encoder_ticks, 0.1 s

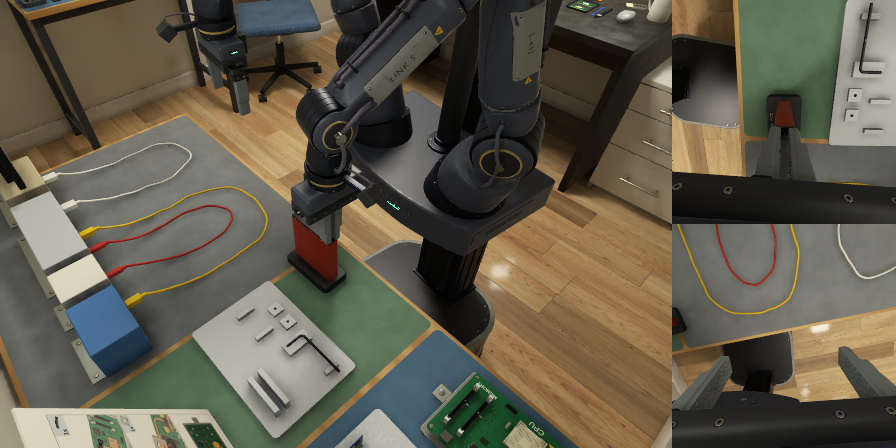R joints -3 9 10 103 -22 74 21, 394 -208 237, 0 0 -100, 0 -100 0, 110. L joints -55 28 -47 113 0 51 105, 391 134 136, 0 1 -100, 100 7 0, 7. Torso joints 501. Base. Camera 671 565 699, -39 -57 -72, -82 57 -1
2012,2149,2165,3222,1799,2891,2283,110,1419,2371,1516,3333,2053,2627,3248,7,501,0,0,2048

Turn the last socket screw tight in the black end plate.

2011,2150,2165,3221,1799,2892,2283,110,1495,2342,1614,3331,1992,2631,2952,0,501,0,0,2048
